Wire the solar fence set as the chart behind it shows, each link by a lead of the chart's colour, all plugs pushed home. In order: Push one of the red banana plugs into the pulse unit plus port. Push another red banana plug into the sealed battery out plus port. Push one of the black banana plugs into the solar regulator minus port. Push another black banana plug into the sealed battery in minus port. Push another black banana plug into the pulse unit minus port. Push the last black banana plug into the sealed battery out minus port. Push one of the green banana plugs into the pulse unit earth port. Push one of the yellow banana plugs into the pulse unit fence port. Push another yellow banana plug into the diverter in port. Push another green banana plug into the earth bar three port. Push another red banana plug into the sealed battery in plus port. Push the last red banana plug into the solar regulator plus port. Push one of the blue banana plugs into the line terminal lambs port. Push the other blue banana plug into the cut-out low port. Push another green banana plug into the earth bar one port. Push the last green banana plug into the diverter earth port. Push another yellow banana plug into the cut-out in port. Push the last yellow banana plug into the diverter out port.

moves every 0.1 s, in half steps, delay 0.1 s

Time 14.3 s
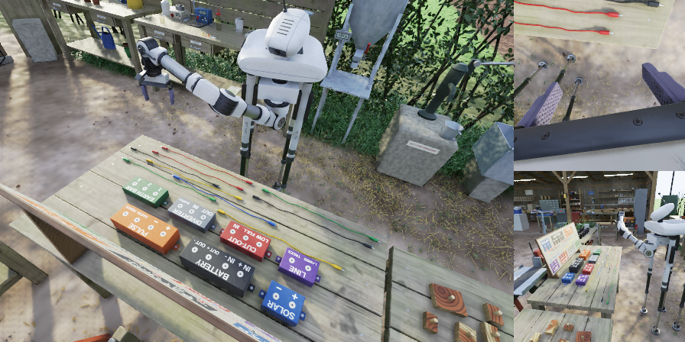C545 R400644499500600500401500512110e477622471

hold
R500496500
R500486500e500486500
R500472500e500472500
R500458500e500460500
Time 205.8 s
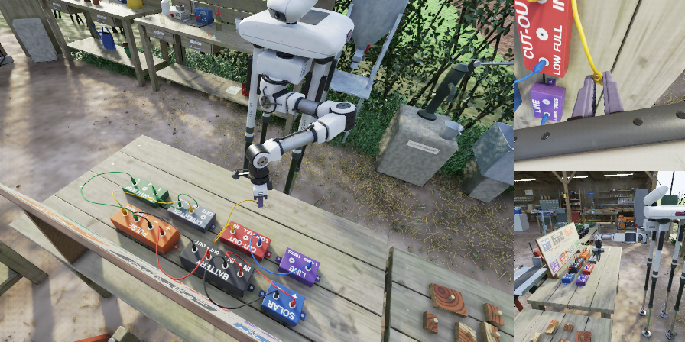C545 R517681388510599491492510599012e589608436

R413502557491460536500e510524503
R411502553489462536500e506522499
R407504541487462536500e492524489
R401506528485460534500e482526476
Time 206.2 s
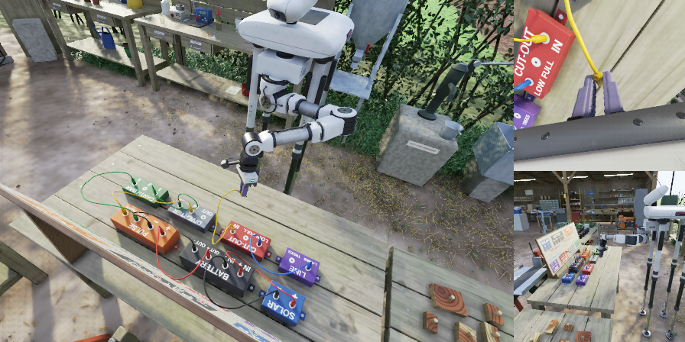C545 R499681399489598485463510592012e591613436

R400512504483460535500e465532465
R402516481480460533500
R413518456478460533500
R425520438476458532500
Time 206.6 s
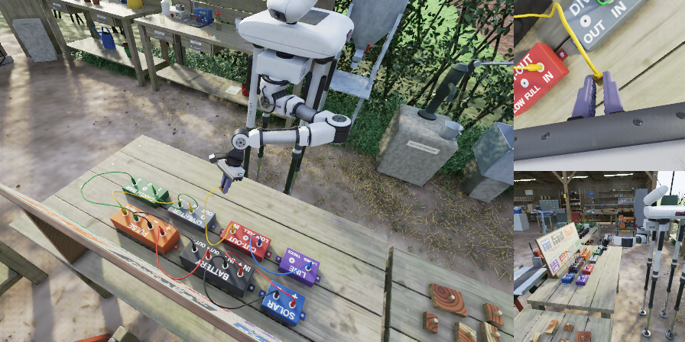C545 R479683401473591468437508577012e584619430

R440520430474456532500
R456516431472458530500
R470514442475464526500e467558484
R481510454480472519500e472546490
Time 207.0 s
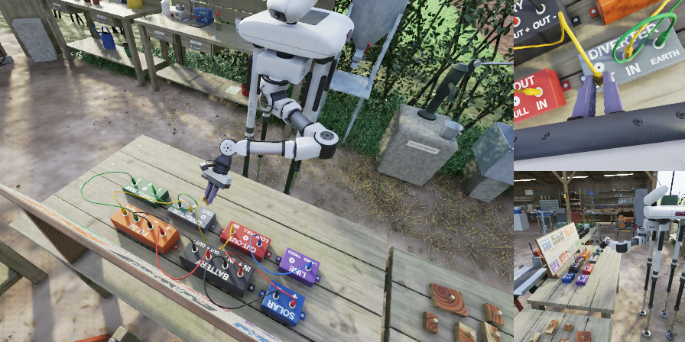C545 R466686388467576445416503555012e575633423

R490506473487484510500e485526494
hold
hold
hold
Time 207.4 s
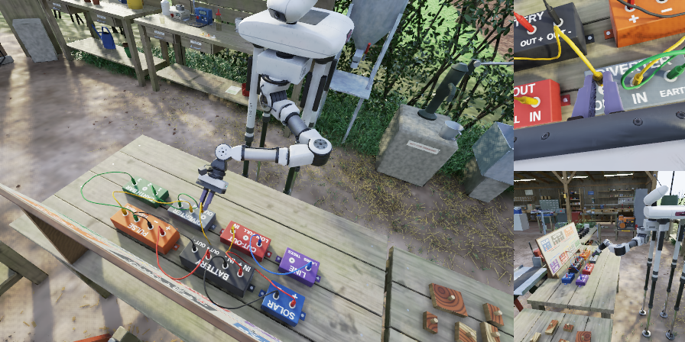C545 R463688382468568434410500543012e572639422

R502500500
hold
R502500500
R502500498
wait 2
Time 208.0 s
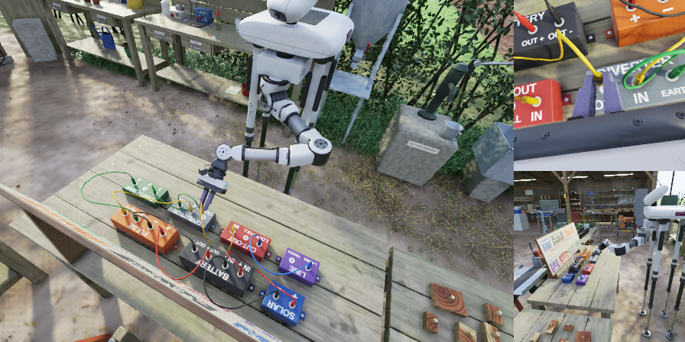C545 R464688382468568434410500543012e572639422

hold
R503520506
R504538512
R501538504
R497524494
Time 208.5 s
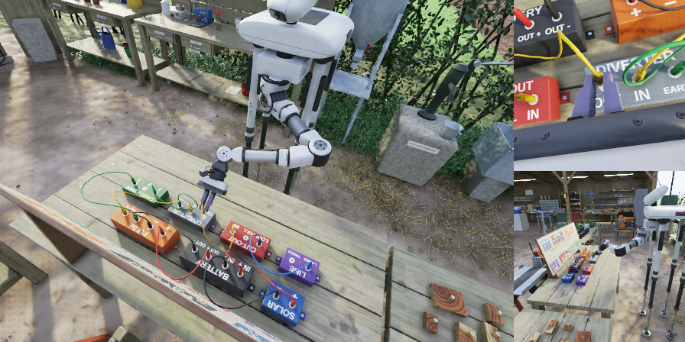C545 R464691383468568434410500543012e572642422

R497514492
R498514500
hold
hold
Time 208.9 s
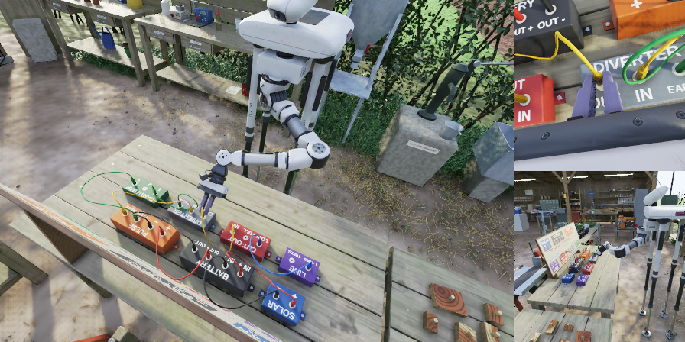C545 R463695382468568434410500543012e572644422

hold
R500514500
R500524502
R500528502
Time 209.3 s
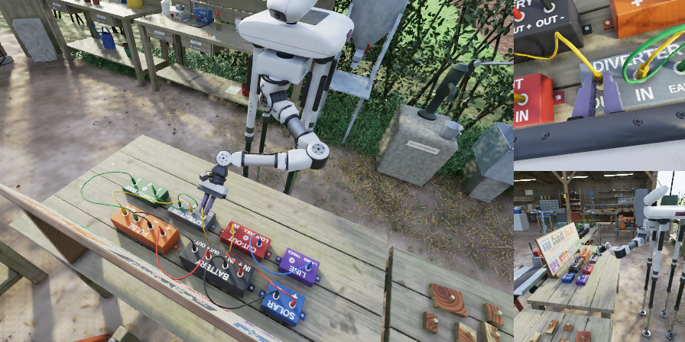C545 R463696382468567433410500543012e572645423

R500532500
R500528500
hold
hold
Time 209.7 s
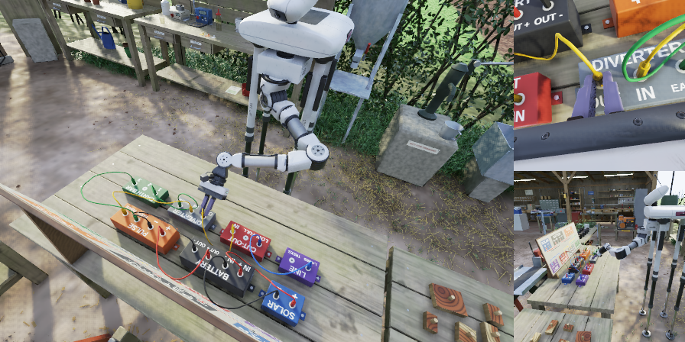C545 R463698382467566432410500543012e572647423

R500512502
R500500502506498497510
R500498502
R500498502504500497500
hold
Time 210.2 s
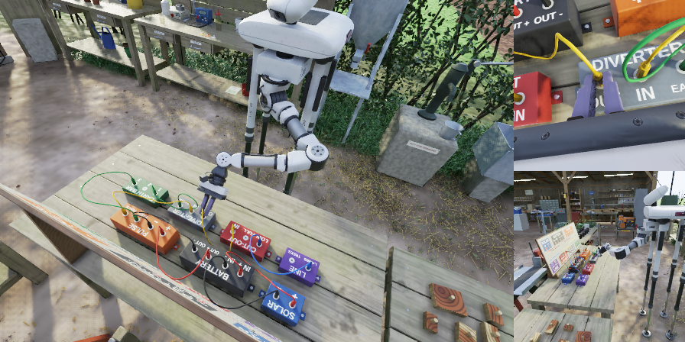C545 R463698382469567433409500542017e571647423

R502498502
R506494513
R514486528502500500500
R521474546506500497500e519480505
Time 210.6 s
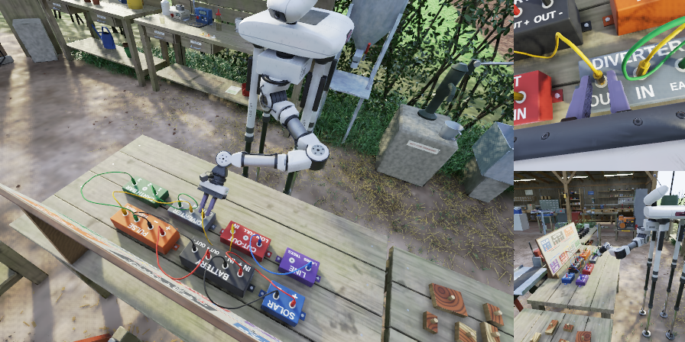C545 R464697383469568433410500543022e572646423

R528466555509500495540e521466505
R532456566515500492540e523460505
R535448574519500491540e523458507
R537442578523500489540e517454506
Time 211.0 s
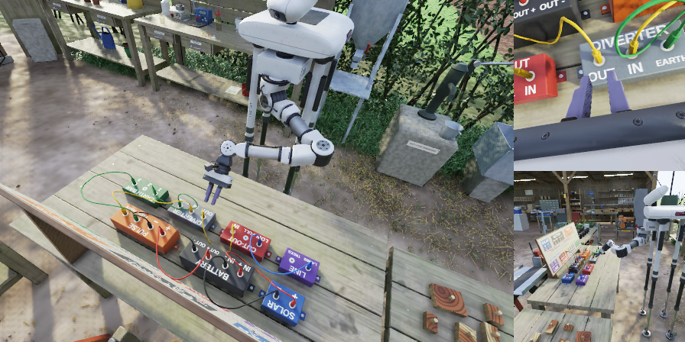C545 R468692392470571437410500543022e576641424

R537440576523500489529e517448506
R534444570523500489500
R528450559521498489500
R521460546519498491500
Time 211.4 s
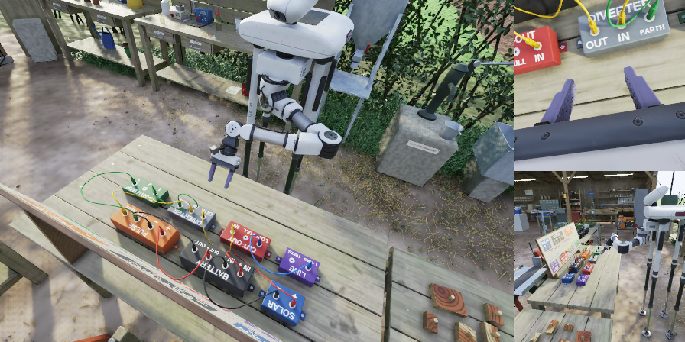C545 R476678410476583450410500543066e579631426

R515472534515500494500
R509484519
R503494506504500497500
R500500500
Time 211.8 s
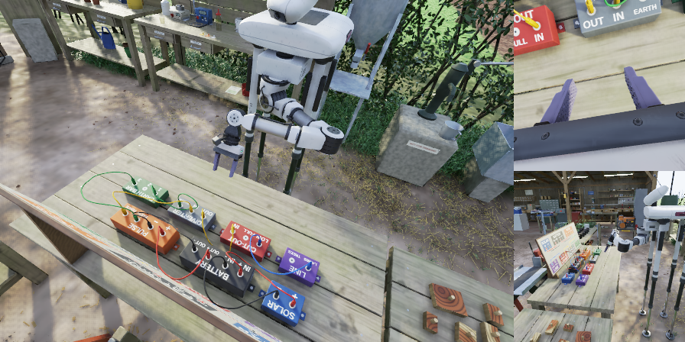C545 R480672417480589458410500543066e580628426

hold
hold
hold
hold
